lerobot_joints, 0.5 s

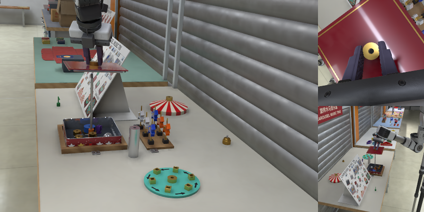R joints -37 115 90 120 82 102 29, 646 -83 268, 17 43 -89, 93 -36 0, 25. Torso joints 677. Base. Camera 496 -1214 509, 29 90 -31, 96 -28 7
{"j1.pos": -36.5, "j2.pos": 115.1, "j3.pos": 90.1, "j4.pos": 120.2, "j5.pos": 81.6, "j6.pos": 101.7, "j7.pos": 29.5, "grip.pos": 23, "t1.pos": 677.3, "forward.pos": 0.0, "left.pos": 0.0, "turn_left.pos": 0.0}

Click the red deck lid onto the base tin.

{"j1.pos": -37.3, "j2.pos": 116.3, "j3.pos": 93.0, "j4.pos": 123.2, "j5.pos": 84.6, "j6.pos": 102.7, "j7.pos": 28.2, "grip.pos": 0, "t1.pos": 677.4, "forward.pos": -0.1, "left.pos": 0.0, "turn_left.pos": 0.0}
